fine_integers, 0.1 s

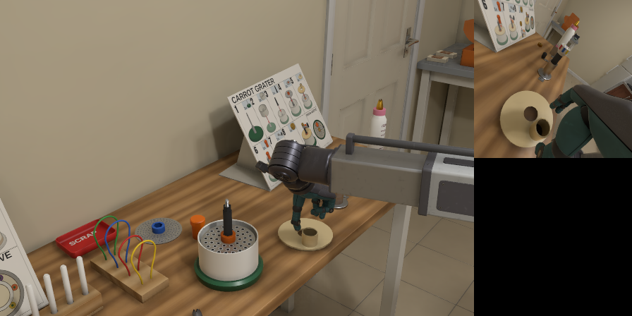R 668 33 960, 3 0 -100, -13 -99 -1, 65, tips 15 7 122, 23 87 123, 6 87 123, -8 32 78, -18 32 70. Base. Camera 131 945 1635, 57 -69 -44, -77 -63 -2
66773,3346,96025,-31287,1990,-441,6494,1533,727,12215,2347,8713,12316,632,8728,12324,-825,3157,7785,-1821,3230,7015,0,0,0

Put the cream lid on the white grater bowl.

66489,2632,95556,-31304,2743,-182,6561,1532,749,12215,2346,8850,12317,632,8650,12266,-924,3159,7784,-1791,3284,7028,-20,1,1
